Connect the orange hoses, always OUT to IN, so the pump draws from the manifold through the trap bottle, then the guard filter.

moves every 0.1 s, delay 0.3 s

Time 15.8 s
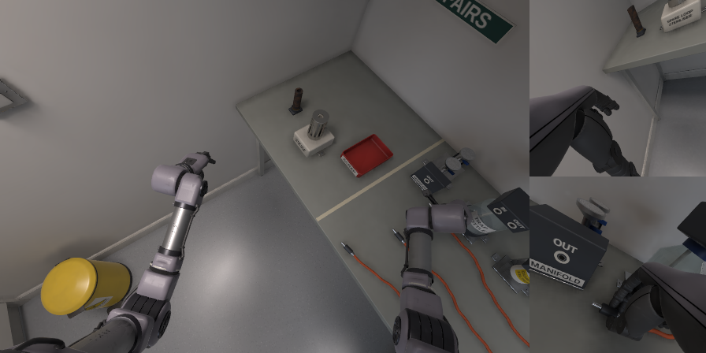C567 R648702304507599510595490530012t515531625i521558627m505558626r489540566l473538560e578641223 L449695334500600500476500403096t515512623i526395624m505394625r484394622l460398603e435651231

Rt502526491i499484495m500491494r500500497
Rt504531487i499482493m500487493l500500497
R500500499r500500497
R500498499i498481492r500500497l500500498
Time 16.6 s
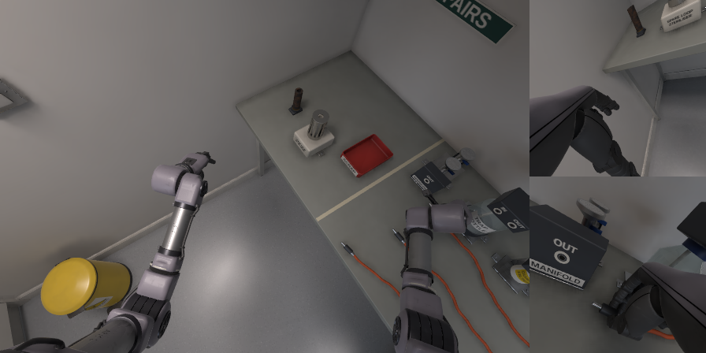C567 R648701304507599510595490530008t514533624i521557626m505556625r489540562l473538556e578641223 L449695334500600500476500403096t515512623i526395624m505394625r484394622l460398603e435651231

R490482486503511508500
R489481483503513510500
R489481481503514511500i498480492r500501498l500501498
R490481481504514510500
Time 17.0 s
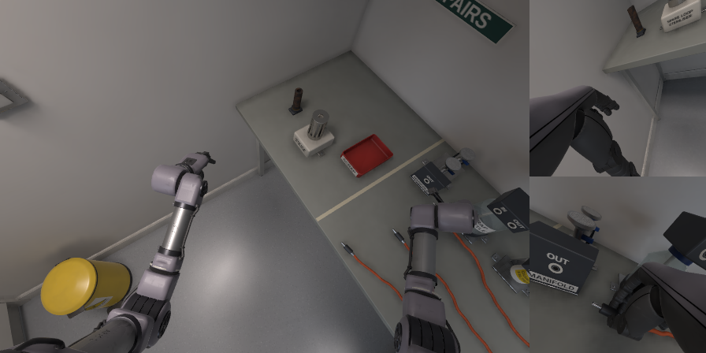C567 R646694301504599512597494522008t514533624i521557626m505556625r488541558l473538554e579642218 L449695334500600500476500403096t515512623i526395624m505394625r484394622l460398603e435651231

R491482480504514510500
R492483480503514511500
R492484480503514511500m500486493r500501499l500501499
R493484480503514511500
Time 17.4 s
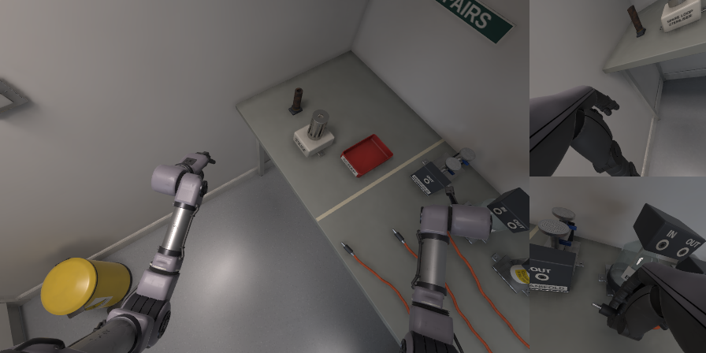C567 R641685293492598518600508502008t514533624i521556627m505556625r488542556l472539552e582643210 L449695334500600500476500403096t515512623i526395624m505394625r484394622l460398603e435651231

R494485480504515511500
R496486481504514511500
R497486481503514511500
R498487482503514511500
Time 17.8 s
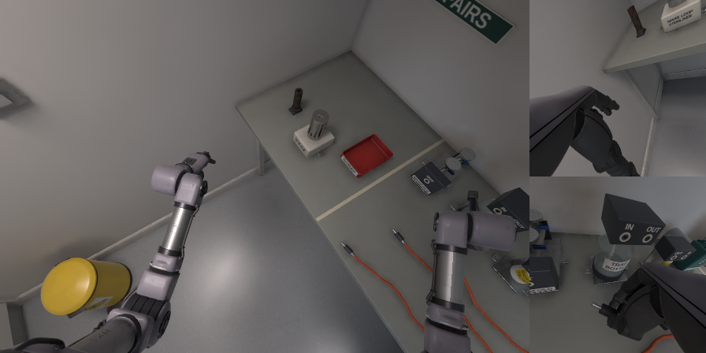C567 R637678284481595527595524482008t514533624i521556627m505555625r488543555l472540551e588642201 L449695334500600500476500403096t515512623i526395624m505394625r484394622l460398603e435651231

R500487483504514511500
R502488484504514511500
R504488486503514511500
R505489488503514511500
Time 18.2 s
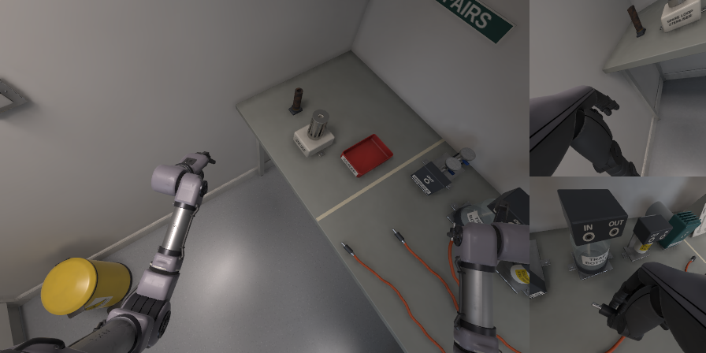C567 R635672277473589537585540464008t514533624i521556627m505555625r488543555l472540551e599635191 L449695334500600500476500403096t515512623i526395624m505394625r484394622l460398603e435651231

R507489490504514510500
R509490491504514511500
R511491493504514511500
R513490496504514511500
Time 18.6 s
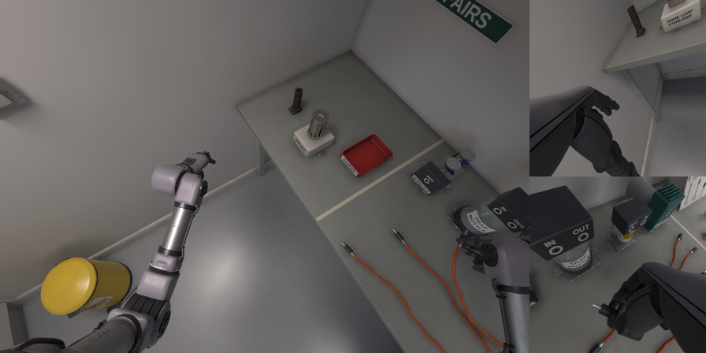C567 R636667272469582548568554451008t514533624i521556627m505555625r488543555l472540551e613621180 L449695334500600500476500403096t515512623i526395624m505394625r484394622l460398603e435651231

R513492498503512509500
R512494499502509507500
R508496501502506505500
R506497501501504503500
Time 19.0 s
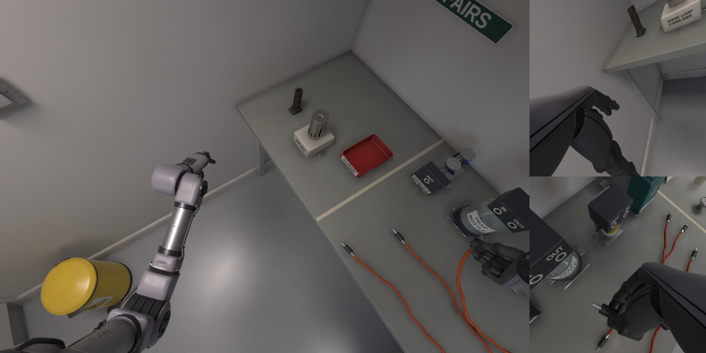C567 R641663269468574559547566442008t514533624i521556627m505555625r488543555l472540551e623605176 L449695334500600500476500403096t515512623i526395624m505394625r484394622l460398603e435651231

hold
R501499500500501501500
R501500500
hold
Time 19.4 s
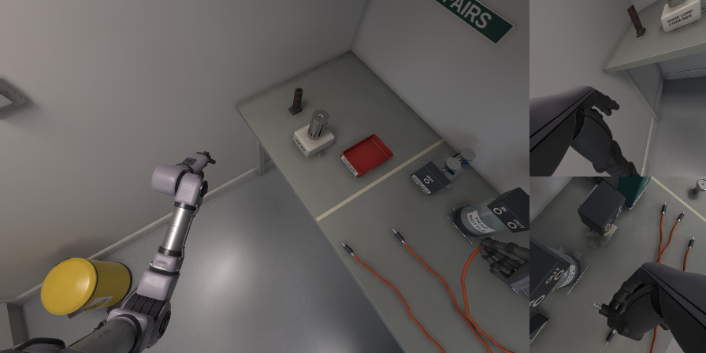C567 R645661270469571563538570440008t514533624i521556627m505555625r488543555l472540551e625601176 L449695334500600500476500403096t515512623i526395624m505394625r484394622l460398603e435651231

hold
R502500501500501500500
R517500508499505502500
R530501515497509505500
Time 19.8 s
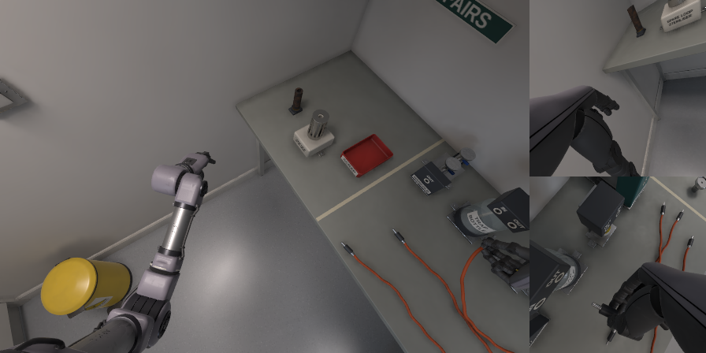C567 R645661270469571564537571440008t514533624i521556627m505555625r488543555l472540551e625600176 L449695334500600500476500403096t515512623i526395624m505394625r484394622l460398603e435651231

R527501516
R517500512499502501500
R512501506
R509500505
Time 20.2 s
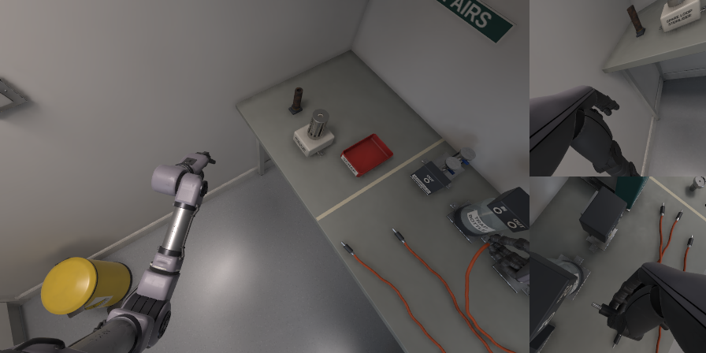C567 R653661274471571564528571435008t514533624i521556627m505555625r488543555l472540551e621612187 L449695334500600500476500403096t515512623i526395624m505394625r484394622l460398603e435651231

R507500504
R505500504
R504500503
R504500503
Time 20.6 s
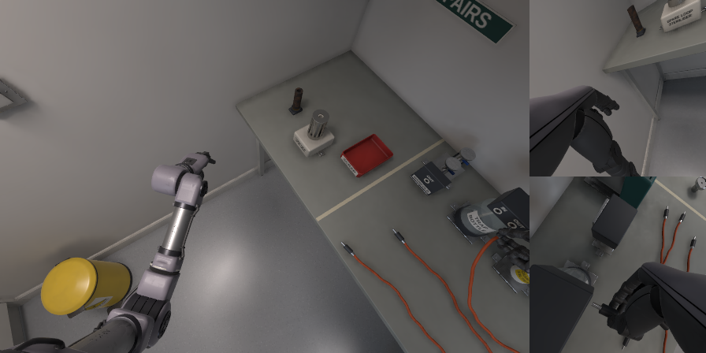C567 R658661277471571564528570435008t514533624i521556627m505555625r488543555l472540551e619615194 L449695334500600500476500403096t515512623i526395624m505394625r484394622l460398603e435651231

hold
hold
hold
hold
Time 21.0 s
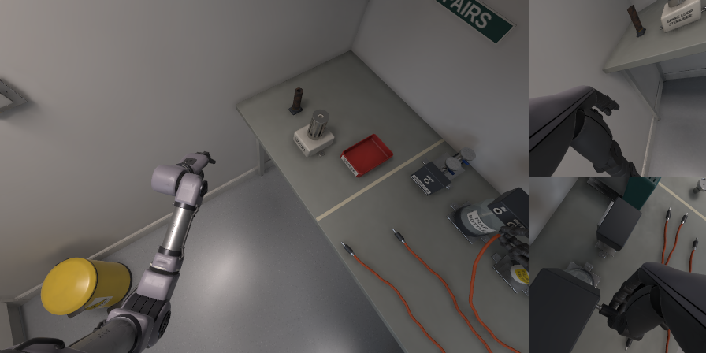C567 R660662278471571564528570435008t513533624i521556626m505556625r488543555l472540551e618616197 L449695334500600500476500403096t515512623i526395624m505394625r484394622l460398603e435651231

R504497503
R507495506502500500500
R509496507508500502500
R511496507513500505500
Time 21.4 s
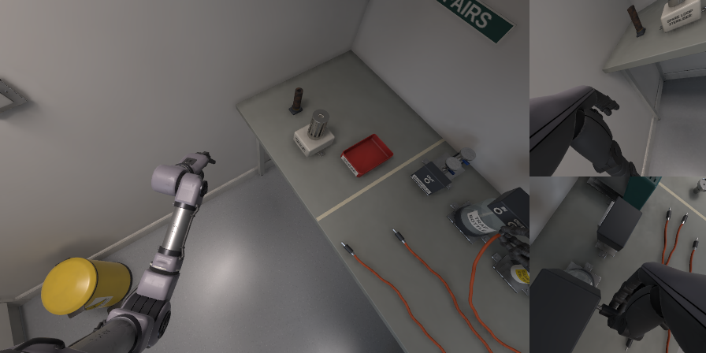C567 R660661278471571564528570435007t513533624i521556627m505556626r488543555l472540551e618616197 L448695334500600500476500403096t515512623i526395624m505394625r484394622l460398603e435651231

R510496506515500506500
R510494508514500505500
R509492509504501499500
R509489511493501493500
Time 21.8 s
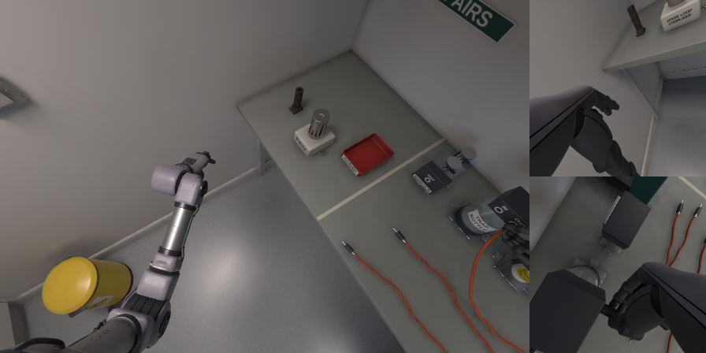C567 R662661280466559573522581445007t513534624i521557627m505556626r488543555l472540551e621612194 L448695334500600500476500403096t515512623i526395624m505394625r484394622l460398603e435651231

R508489511487501489500
R508490511486501488500
R506490511486501488500
R505490511488501490500
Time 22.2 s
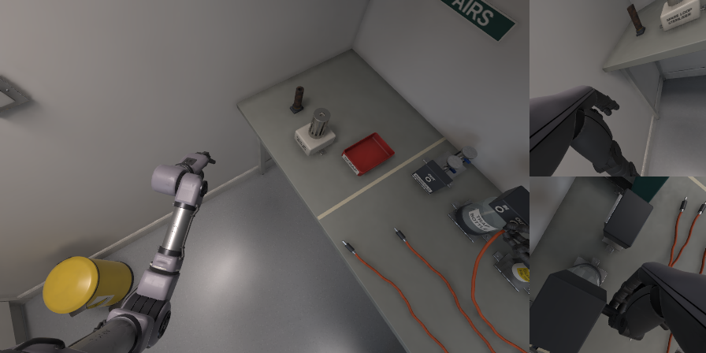C567 R663660280469566568526575439007t513535624i521558627m505557626r488543555l472540551e620614198 L448695334500600500476500403096t515512623i526395624m505394625r484394622l460398603e436651231

R506492509499501497500
R507495506510500503500
R506499502511500504500
R504501499506500503500
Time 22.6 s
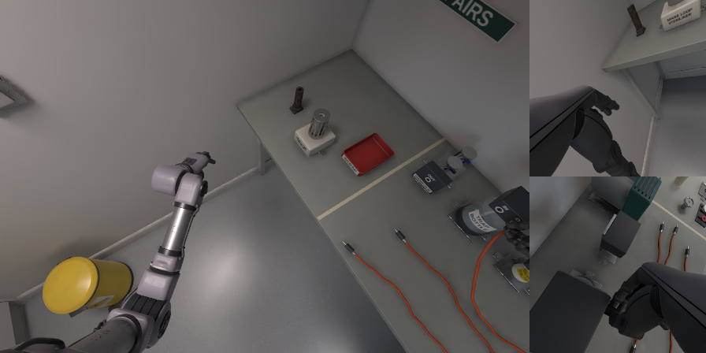C567 R663660281476579557532562428007t513537623i521560627m505559626r488543555l472540551e615618208 L448695334500600500476500403096t515512623i526395624m505394625r484394622l460398603e436651231

R501502499503500502500
R499502498501500501500
hold
hold
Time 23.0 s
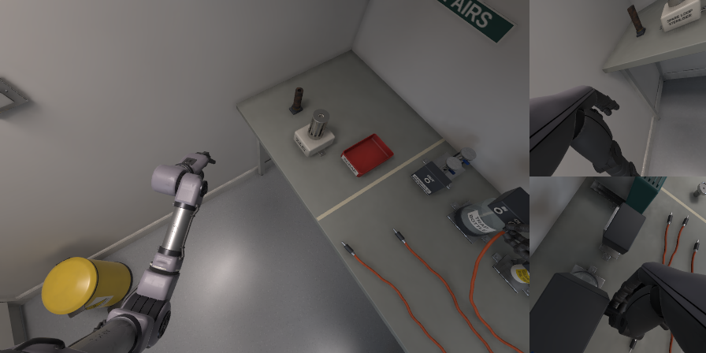C567 R663661280472571564528570435007t513535623i521558627m505557626r488543555l472540551e618616200 L449695334500600500476500403096t515512623i526395624m505394625r484394622l460398603e435651231

hold
Rt505529488m500485492
R499500500t504521492i499486494m500491494r500499503l500499502
Rt503505498i500500498m500502498r500497506l500499504
R500499500t502493500i501512499m500510499r500498506l501497506
R500498499t502492501i501510499m500511500r500498507l500498507
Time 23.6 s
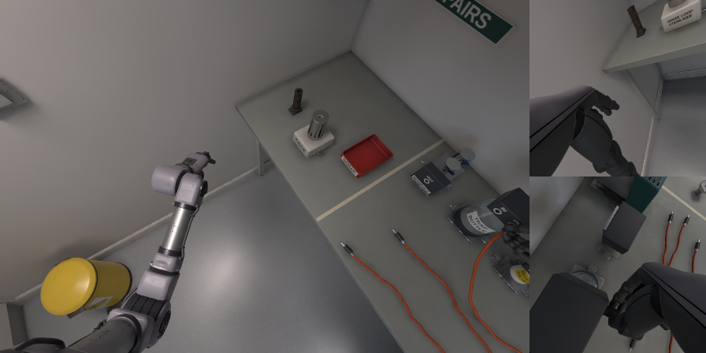C567 R663661280472571564528570435007t513534624i521557627m505556626r488543556l472540551e618616200 L449695334500600500476500403096t515512623i526395624m505394625r484394622l460398603e435651231

R502497497t501491501i501509499m500509501r500500506
R503493493t500496501i500503500m500504501r500500504
R504488490500499499500m500501500
R498485492500495497500i500499500m500499500
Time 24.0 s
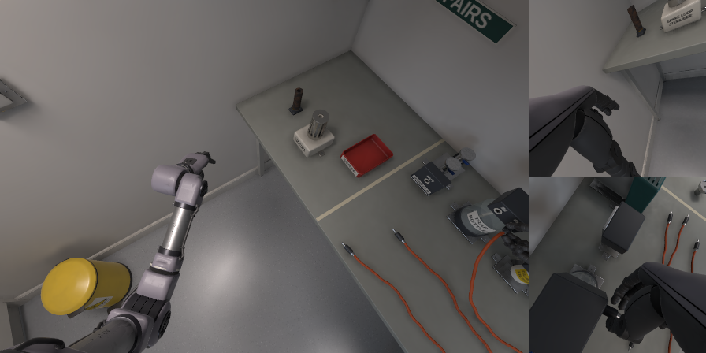C567 R663660279471571564528570435025t515527624i522567625m505567625r489540564l473537559e618615199 L449695334500600500476500403096t515512623i526395624m505394625r484394622l460398603e435651231

R491484495499490495500
R487484496498486493500
R485484497498485492500
R484486497499484492500
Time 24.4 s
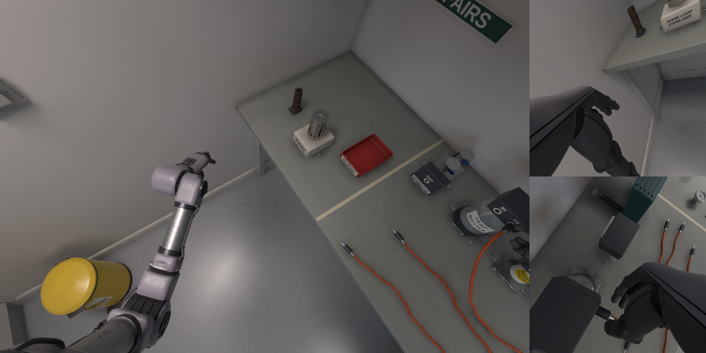C567 R662654276470573562536568437027t515526625i522568625m505567625r489540566l473537560e621611193 L449695334500600500476500403096t515512623i526395624m505394625r484394622l460398603e435651231

R484490497499484492500
R484492498498484492500
R484494498498484492500
R483497499498484492500
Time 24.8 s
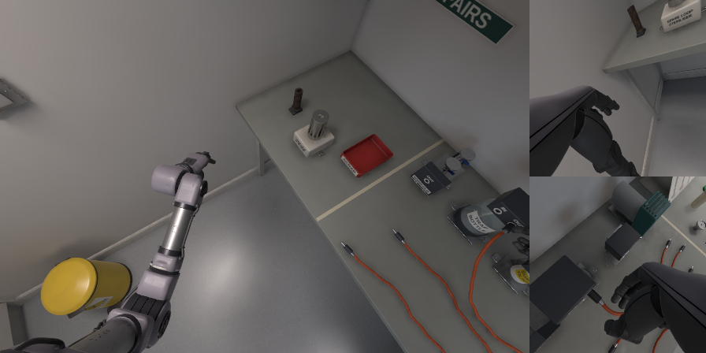C567 R655649274466578552558561446026t515526625i522567625m505567625r489540566l473537560e624606186 L449695334500600500476500403096t515512623i526395624m505394625r484394622l460398603e435651231

R483500498498484492500
R483503499499485492500
R484505499499485491500
R484507499498485492500
